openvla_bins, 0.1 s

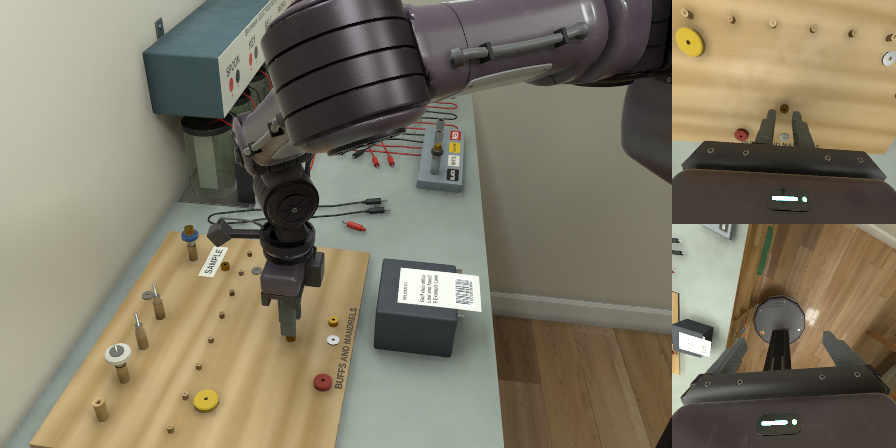R 457 -234 883, -1 82 58, 95 -17 25, 110. L -64 133 828, -1 81 58, 15 -57 81, 23. Base. Camera 635, 1 -82 -58

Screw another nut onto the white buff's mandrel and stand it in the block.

128 128 128 128 128 128 255 128 130 129 128 128 128 54 128 128 128
